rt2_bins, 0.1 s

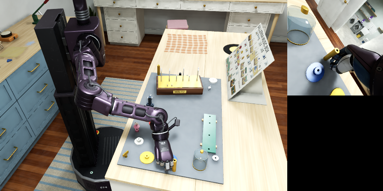R 391 -612 916, 0 0 -100, 14 -99 0, 5, tips 13 31 104, 21 47 105, 5 48 105, -8 34 48, -18 35 43. Base. Camera 302 -1131 1704, 2 77 -64, 100 -6 -5

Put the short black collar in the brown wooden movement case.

0 129 129 145 128 128 128 255 128 128 128 128 128 128 128 128 128 128 128 128 128 128 128 128 128 128
